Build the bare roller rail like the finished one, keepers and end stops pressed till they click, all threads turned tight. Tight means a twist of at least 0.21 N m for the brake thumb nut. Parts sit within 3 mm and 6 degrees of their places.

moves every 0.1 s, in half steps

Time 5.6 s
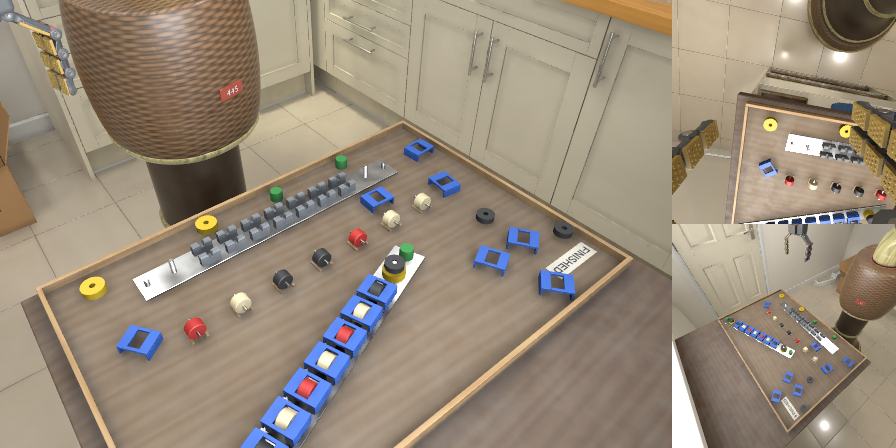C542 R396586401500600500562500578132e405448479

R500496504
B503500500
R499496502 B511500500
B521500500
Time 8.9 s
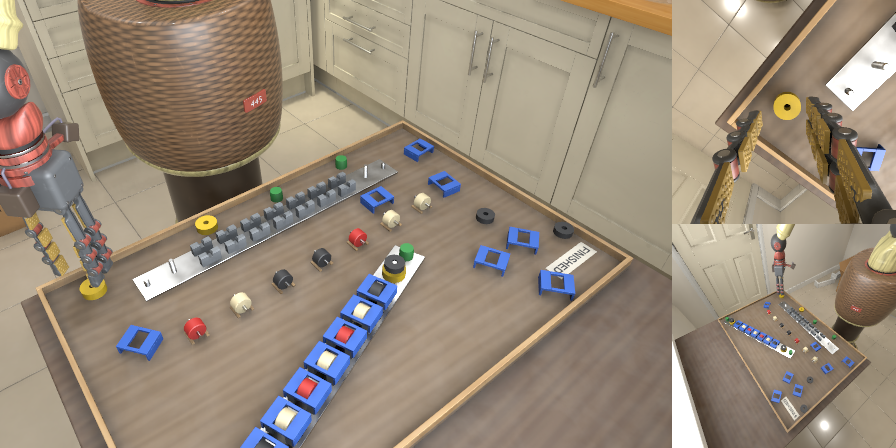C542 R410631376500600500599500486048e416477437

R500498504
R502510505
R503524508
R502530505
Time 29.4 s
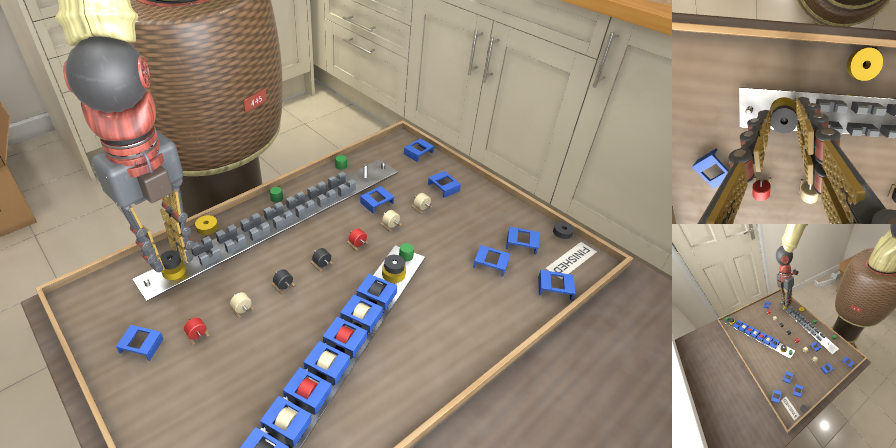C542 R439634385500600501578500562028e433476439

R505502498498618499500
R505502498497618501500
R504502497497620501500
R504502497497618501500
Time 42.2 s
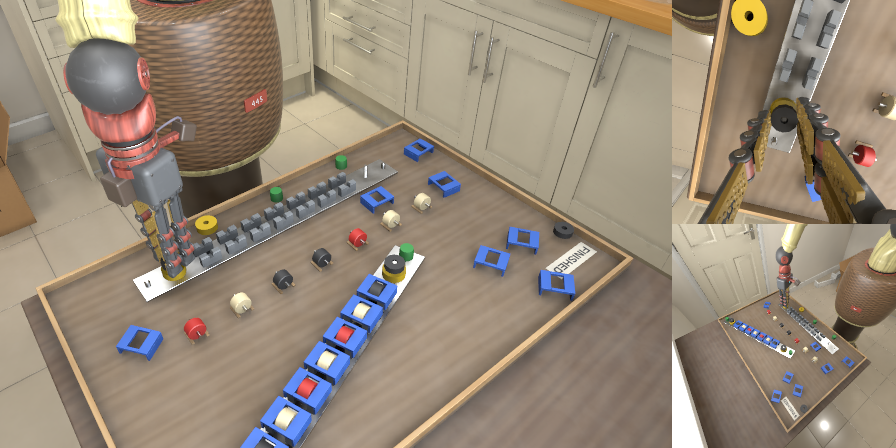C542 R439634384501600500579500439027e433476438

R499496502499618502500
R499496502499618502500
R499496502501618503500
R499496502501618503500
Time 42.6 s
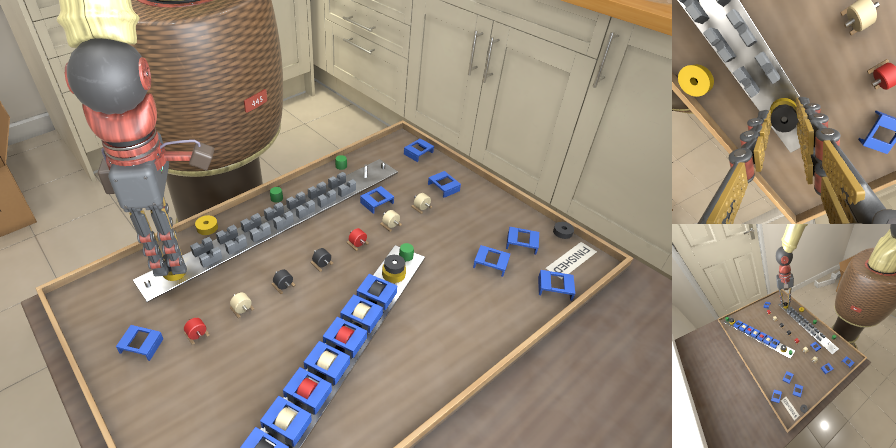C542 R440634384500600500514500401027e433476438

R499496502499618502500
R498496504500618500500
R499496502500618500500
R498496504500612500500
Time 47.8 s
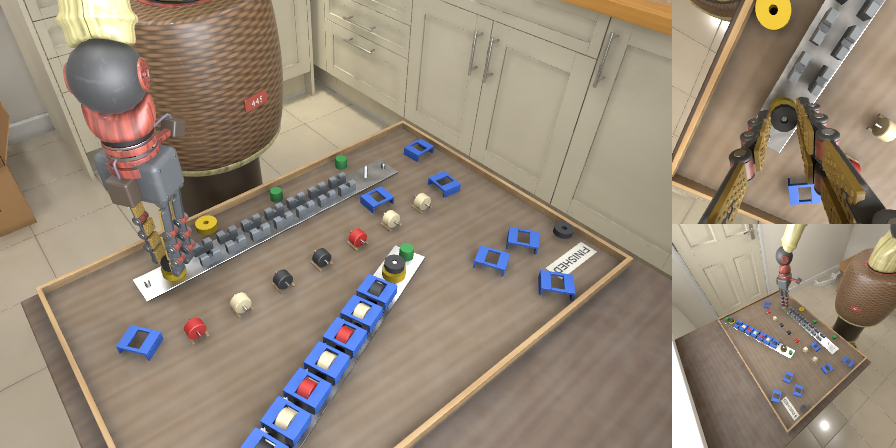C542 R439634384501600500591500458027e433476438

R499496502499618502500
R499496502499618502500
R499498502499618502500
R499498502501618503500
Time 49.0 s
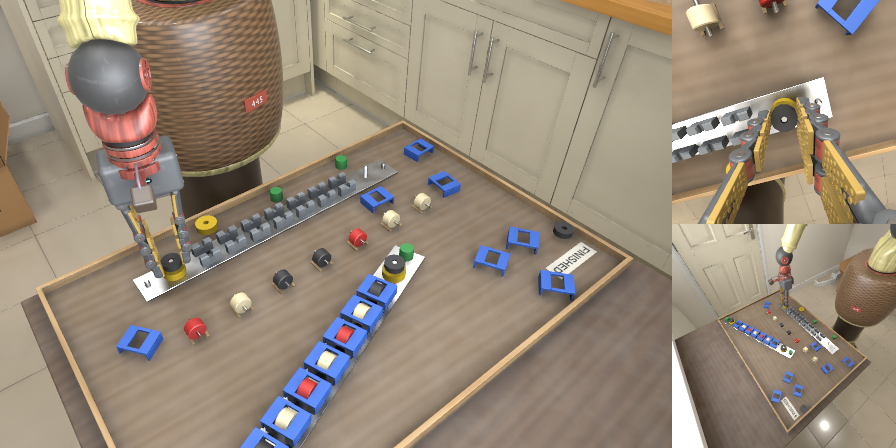C542 R439634384500600500407500462027e433476438

hold
hold
R498496504500506500510
R498496504500510500508
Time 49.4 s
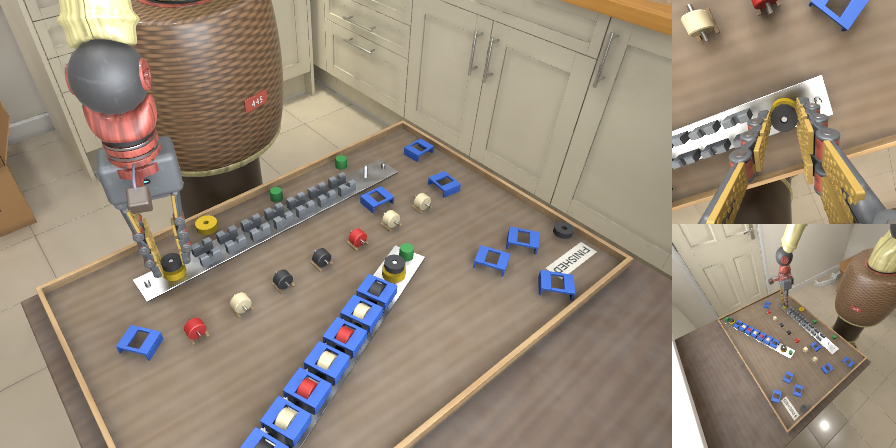C542 R439635384500600500406500467027e433476438

hold
R498496504500496500500
R501496503500468500500
R501496503500434500500
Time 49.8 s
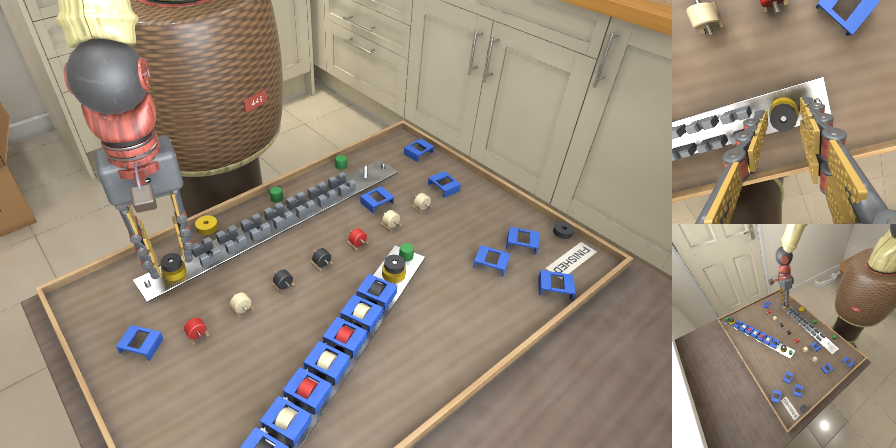C542 R439634384500600500412500453035e433476438

R501496503500406500500
R500498504500390500500
R498498504500382500500
R498496504500380500500
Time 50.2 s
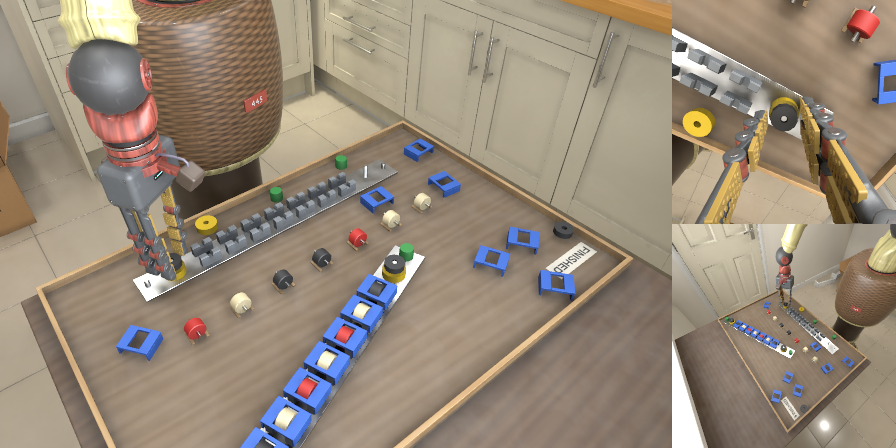C542 R439635384500600500475500403035e434476438

R499496502501380498500
R501496503501380498500
R499496502500382500500
R499496502498382499500
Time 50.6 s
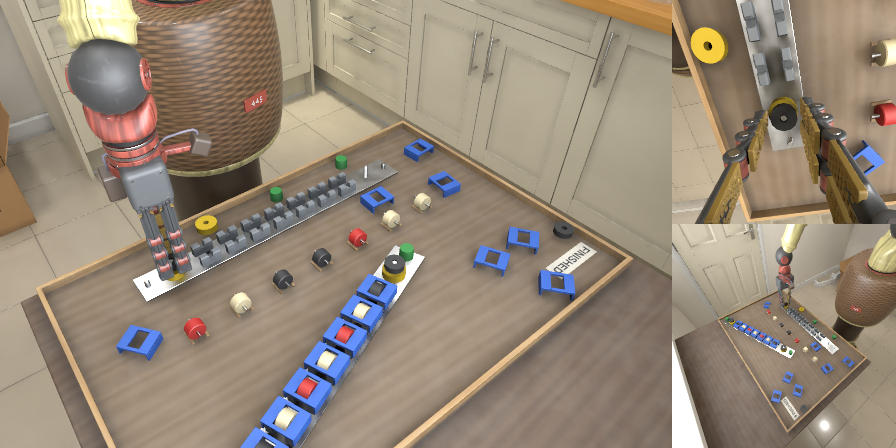C542 R439634384500600500560500420035e434476438

R498496504501380498500
R498496504500380500500
R499496502500380500500
R501498503500380500500
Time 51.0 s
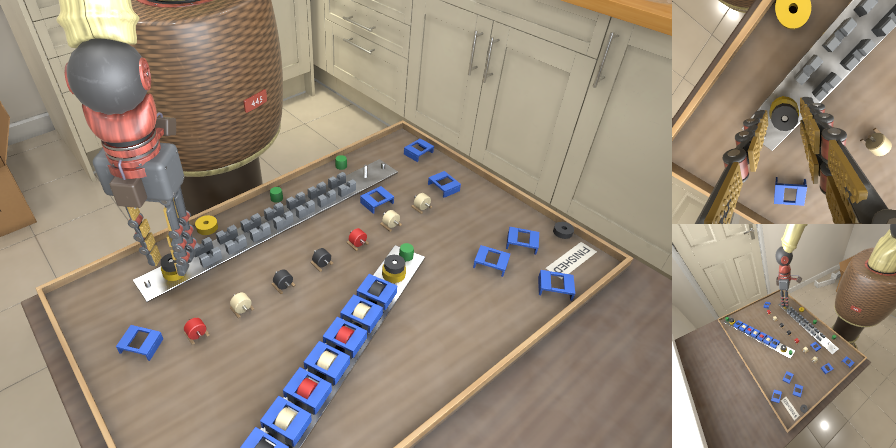C542 R439634384500600500600500497035e434476438

R501498503501380498500
R499496502501380498500
R499496502498382499500
R499496502498382499500
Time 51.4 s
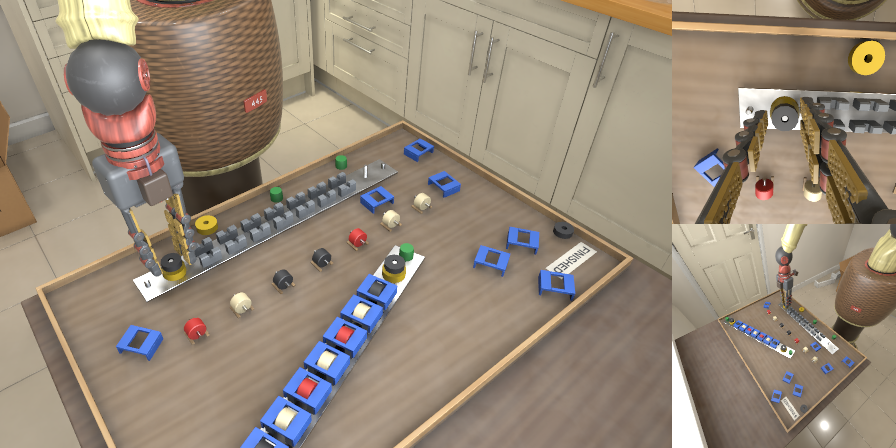C542 R439635384500600500565500576035e433476438

R501496503500380500500
R501496503500380500500
R501496503500380500500
R499496502500386500482
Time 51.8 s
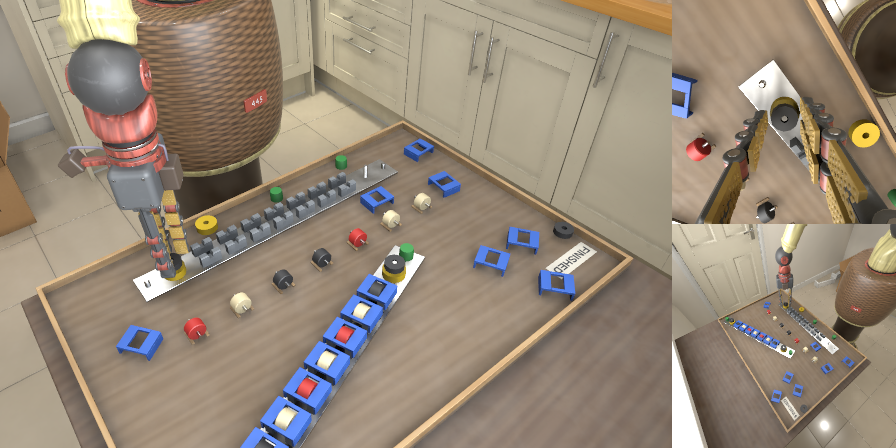C542 R439634384500600500481500598035e434476438

R499496502498414499500
R500496504498446499500
R500496504500474500500
R501496503500498500500
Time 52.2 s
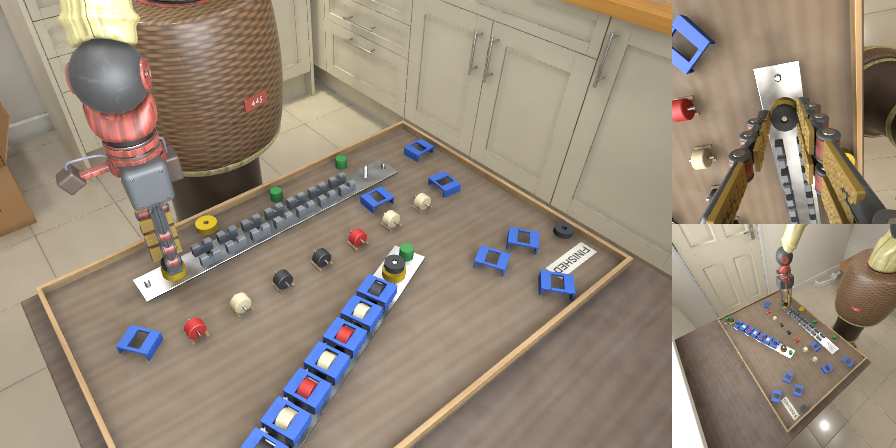C542 R439634384500600500449500586028e434476438

R499496502500532500500
R499498502500564500500
R499498502500592500500
R499498502500608500500
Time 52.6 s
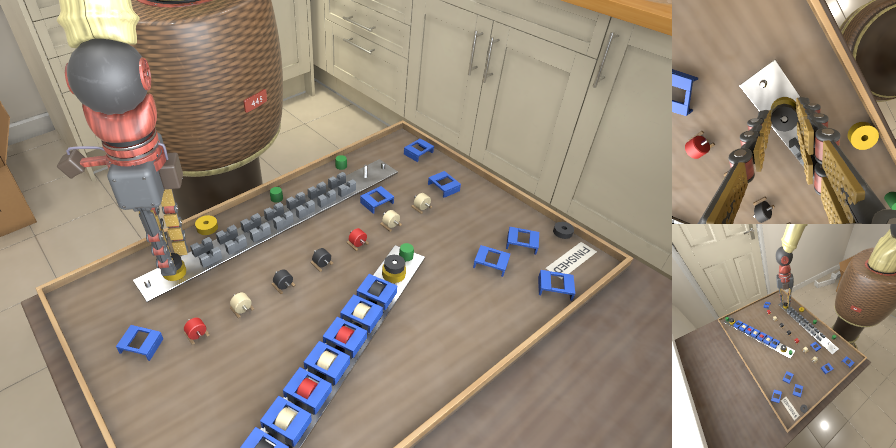C542 R439634384500600500500500600027e434476438

R499500502500614500500
R499500502500616500500
R499502502500616500500
R499504502500616500500
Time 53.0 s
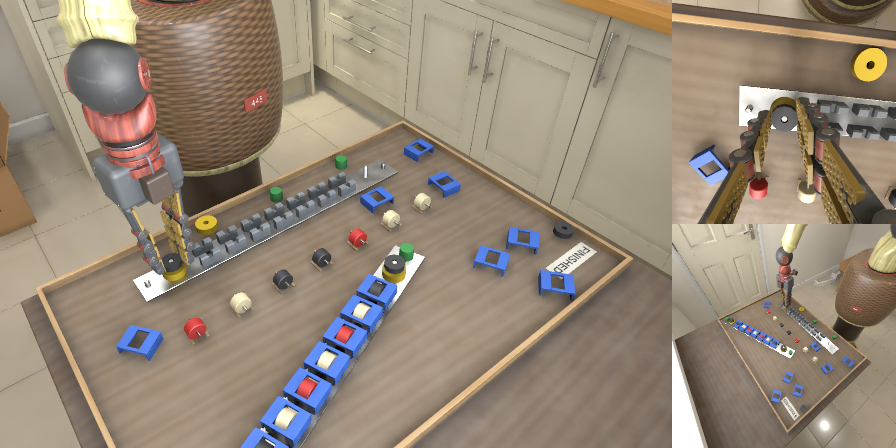C542 R439634384500600500576500565027e433476438

R499504502500616500500
R499504502500616500500
R499504502500616500500
R499504502500616500500
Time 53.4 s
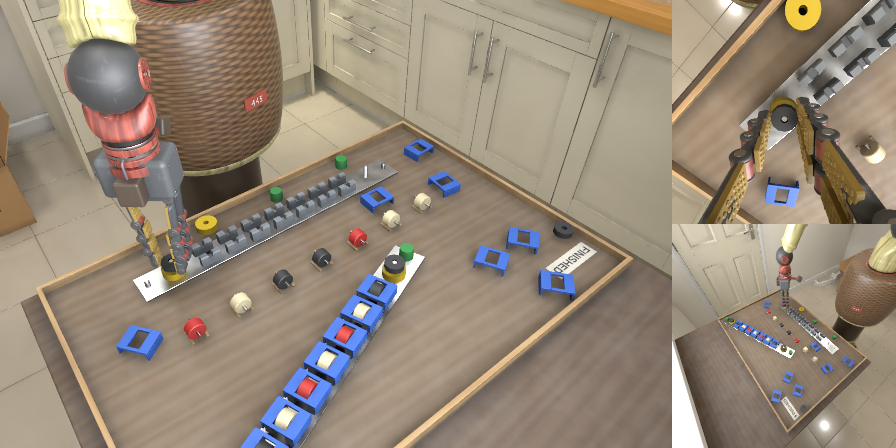C542 R439634384500600500599500484027e433476438

R499504502500616500500
R499504502500616500500
R499504502500616500500
R499504502499616502500
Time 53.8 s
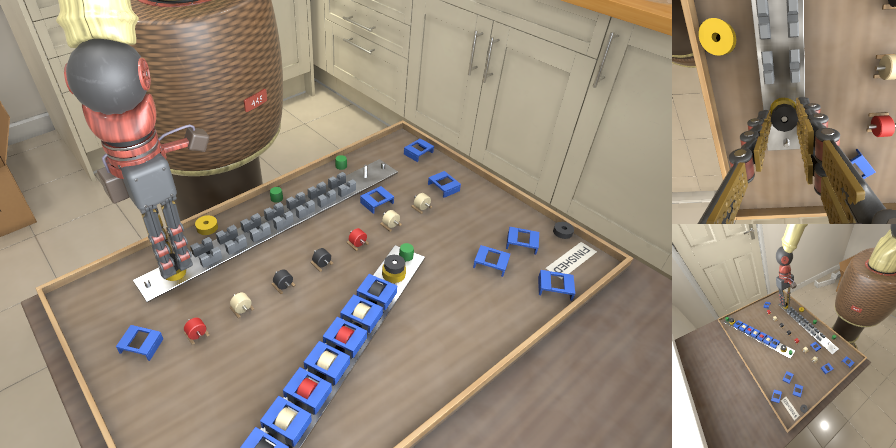C542 R439635384500600500551500414027e433476438

R499504502501616503500
R499504502500614500500
R499504502500600500500
R499504502500582500500
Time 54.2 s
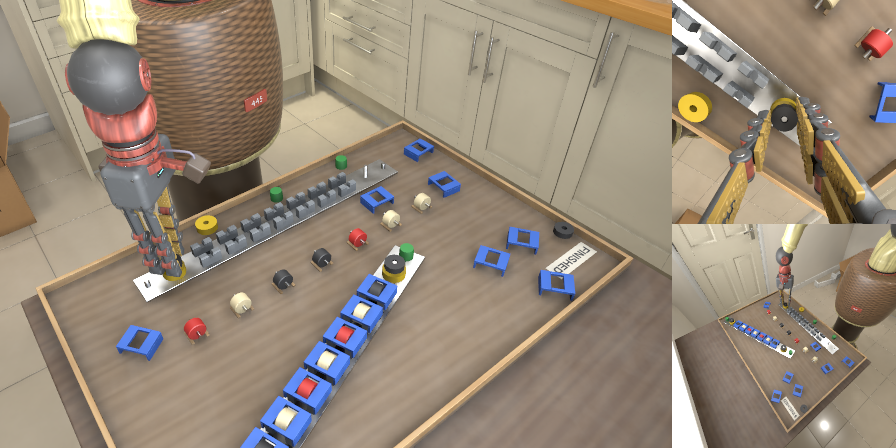C542 R439635384500600500476500403027e433476438

R499504502500560500500
R499504502500540500500
R499504502499520502500
R499504502499508502500
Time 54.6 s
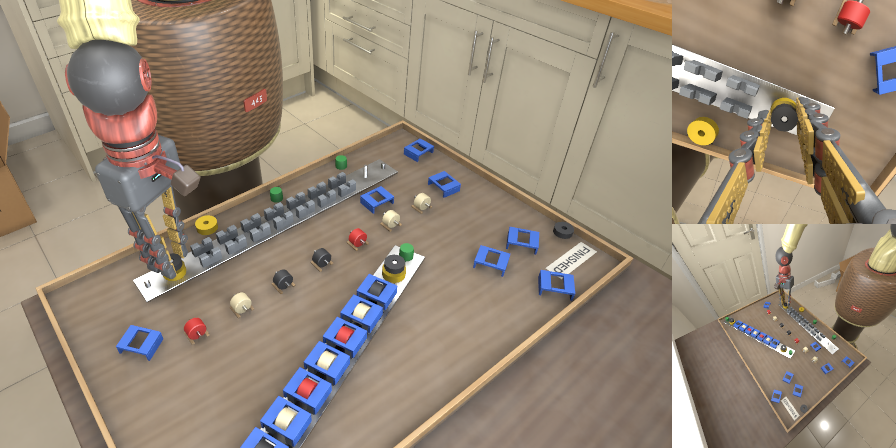C542 R439635384500600500453500412027e434476438

hold
hold
R499500502
R499498502498502499510
R499496502498502499508
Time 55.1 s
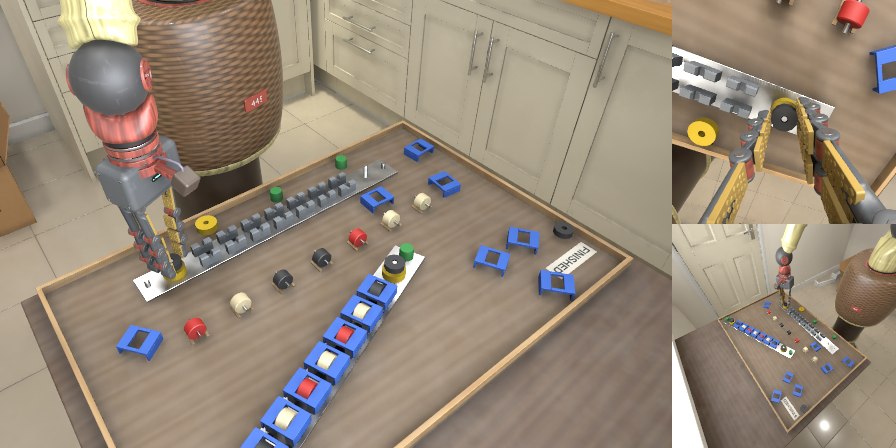C542 R439635384500600500453500412027e434476438

hold
hold
R498496504500500500500
hold
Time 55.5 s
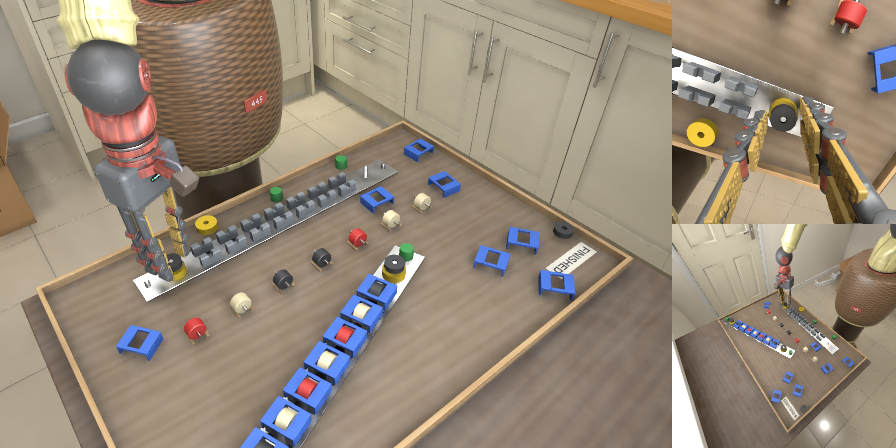C542 R439635384500600500452500412035e433476438

R500494504
R501484503
R502474505
R510474516500502500500
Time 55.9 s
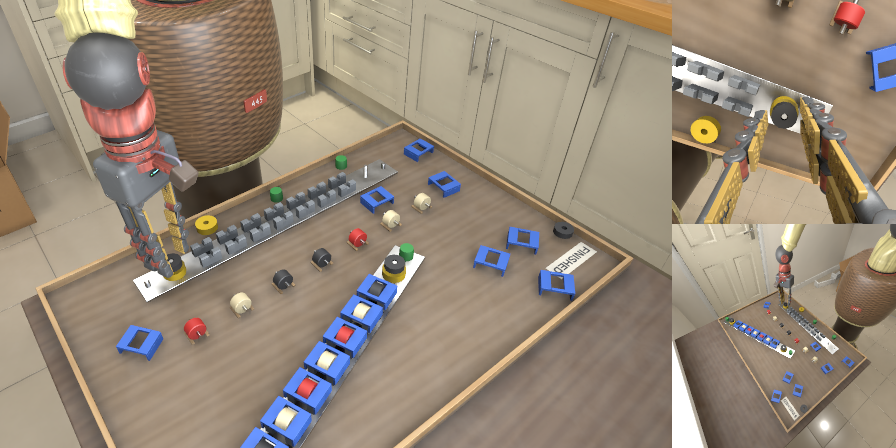C542 R440632384500600500452500412035e433474440

R521482530500504500500
R537488548500506500500
R548492567500508500500
R560494584500510500500
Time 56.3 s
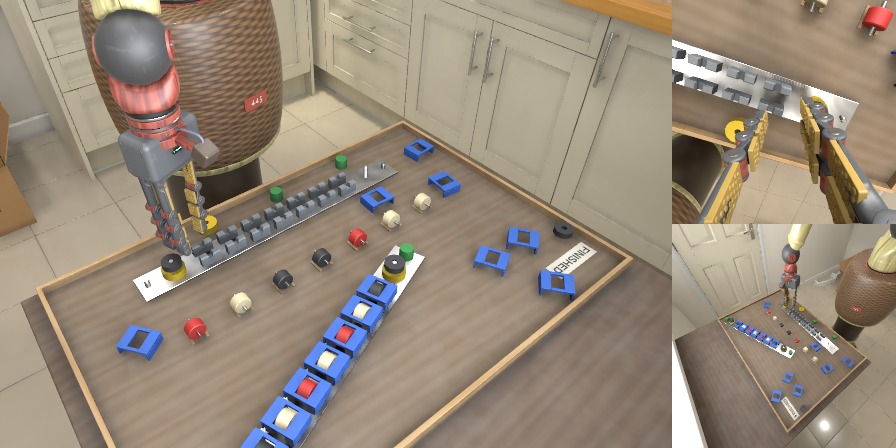C542 R447630394500600500449500414035e438469445

R568496594500512500500
R571496598500512500500
R569498597500512500500
R563502587501512498500
